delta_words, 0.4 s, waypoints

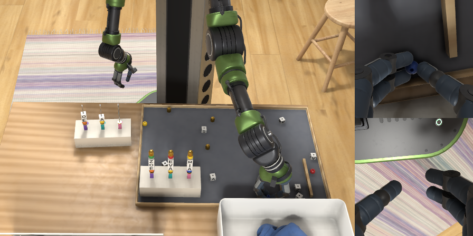R -208 1596 1721, -1 100 0, -62 0 -78, 27, tips 0 -23 145, 12 22 147, -12 22 147. L 301 1257 868, 0 100 0, 95 0 -30, 5, tips 0 12 145, 12 -10 146, -12 -10 146. Base. Camera 2102, 2 73 68, 100 -2 0

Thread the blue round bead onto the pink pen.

R right 0 close 1t500500500i500500500m500500500 L left 14 up 53 away 6 cw 5 close 5t500496499i500504499m500503499 B500500500
